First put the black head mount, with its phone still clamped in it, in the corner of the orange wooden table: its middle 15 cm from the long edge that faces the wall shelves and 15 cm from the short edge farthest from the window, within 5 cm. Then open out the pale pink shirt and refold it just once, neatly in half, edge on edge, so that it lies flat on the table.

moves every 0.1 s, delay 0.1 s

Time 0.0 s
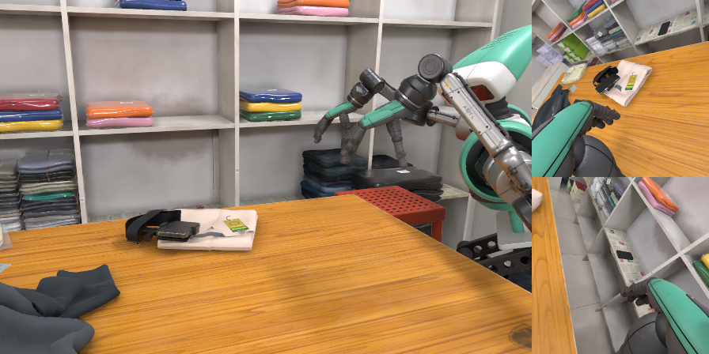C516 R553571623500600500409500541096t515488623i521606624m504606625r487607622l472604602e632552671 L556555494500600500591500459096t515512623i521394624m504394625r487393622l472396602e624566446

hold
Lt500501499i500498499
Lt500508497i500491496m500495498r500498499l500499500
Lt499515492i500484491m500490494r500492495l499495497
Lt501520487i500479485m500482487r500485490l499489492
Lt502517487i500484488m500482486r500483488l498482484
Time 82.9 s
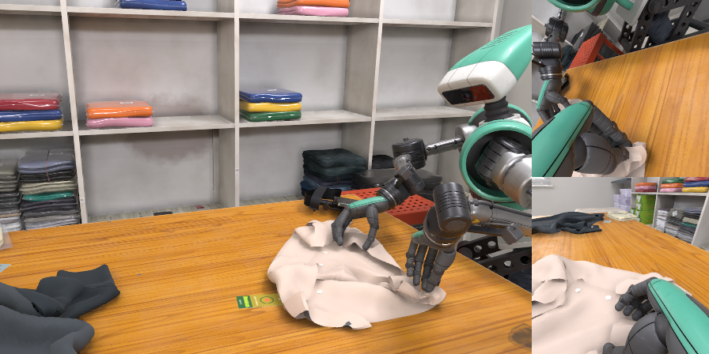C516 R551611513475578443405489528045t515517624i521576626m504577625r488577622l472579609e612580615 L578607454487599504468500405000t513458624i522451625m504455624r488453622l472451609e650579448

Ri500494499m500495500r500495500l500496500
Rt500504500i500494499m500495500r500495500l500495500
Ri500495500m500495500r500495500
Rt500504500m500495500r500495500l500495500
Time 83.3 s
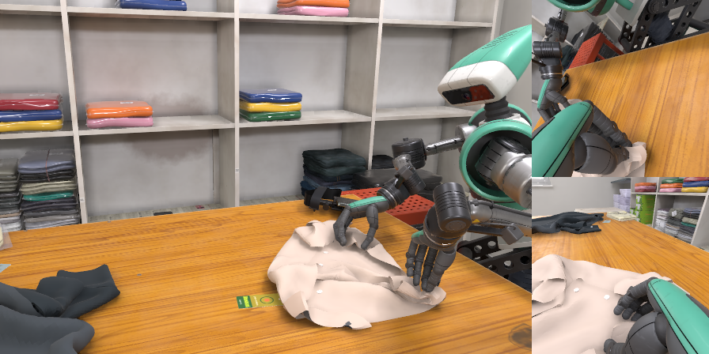C516 R551611513475578443405489528033t516521624i521568625m504570625r488571622l472574609e612580615 L578608454487599504468500405000t513458624i522451625m504455624r488453622l472451609e650579448

Rt499504500i500496500m500495500r500495500l500495500
Rt499504500i500495500m500495500r500494500l500495500
Rt499504500i500495500m500495500r500494500l500495500
Rt500504500i500495500m500495500r500494500l500495500
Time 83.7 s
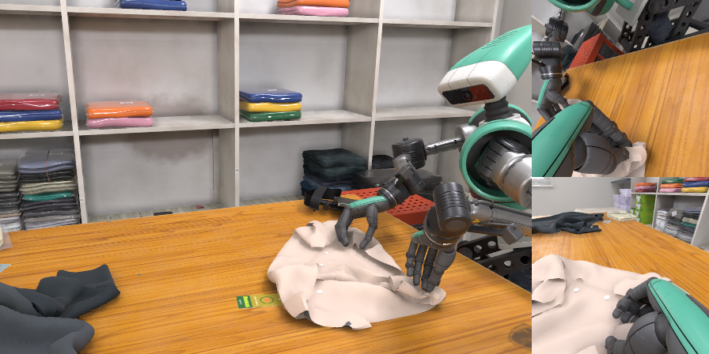C516 R551611513475578443405489528024t515525624i521563625m504564625r488564622l472568609e612580615 L578608454487599504468500405000t513458624i522451625m504455624r488453622l472451609e650579448

Rt500505500i500495500m500495500r500494500l500494500
Rt500505500i500495500m500495500r500494499l500494500
R500500500t500505500i500495500m500495500r500493499l500494500
Rt499505500i500495500m500495500r500494500l500494500
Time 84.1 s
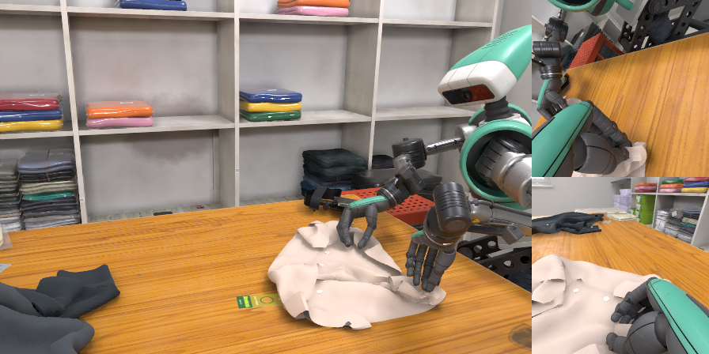C516 R551611513475578443404489528012t516530625i521556626m504557625r487557622l472560609e612580615 L578607454487599504468500405000t513458624i522451625m504455624r488453622l472451609e650579448

Rt499506500i500495500m500495500r500495500l500494500
Rt499506500i500494500m500495500r500494500l500494500
Rt499507500i500494499m500494500r500494499l500494500
Rt498507499i500495498m500494499r500494499l500494500
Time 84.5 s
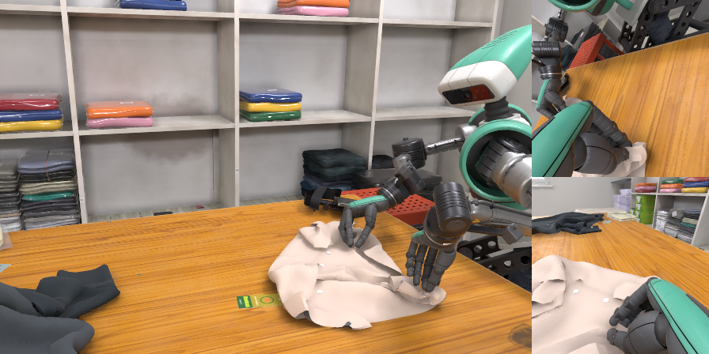C516 R551611513475578443404489527000t517536625i521550626m504552626r487551622l473553610e612579615 L578607454487599504468500405000t513458624i522451625m504455624r488453622l472451609e650579448

Rt498508499i500497499m500495499
Rt498508499
Rt499508499
Rt499509499
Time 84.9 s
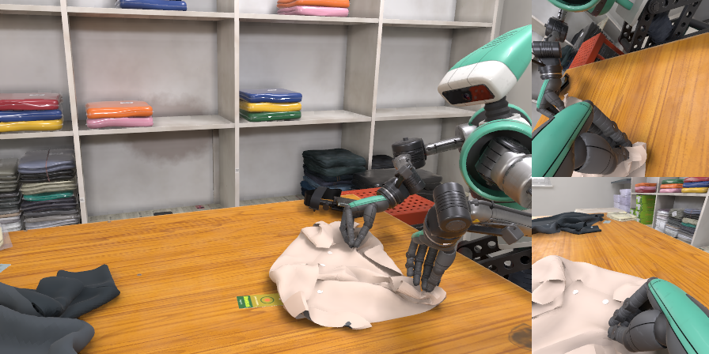C516 R551611513475578443404489527000t516539626i522550625m504550626r487547621l473549610e612579615 L578607454487599504468500405000t513458624i522451625m504455624r488453622l472451609e650579448

Rt499512496i499495498m501496498
Rt501528487i498485494m501491495
Rt504544476i497476488m502486493
Rt505547472i497473485m502485491
